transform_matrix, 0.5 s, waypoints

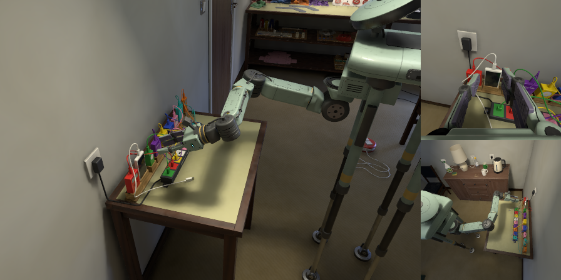R 735 536 201, 88 27 -39, 33 -94 8, 44. Base. Camera 200 1275 872, 35 -73 -58, -90 -43 0
matrix: 0.349 0.326 0.878 0.735 0.201 -0.942 0.270 0.536 0.915 0.082 -0.395 0.201; gripper: 0.044
base: 0.000 0.000 0.000

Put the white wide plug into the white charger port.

matrix: 0.571 0.464 0.678 0.707 0.400 -0.878 0.264 0.525 0.717 0.121 -0.686 0.187
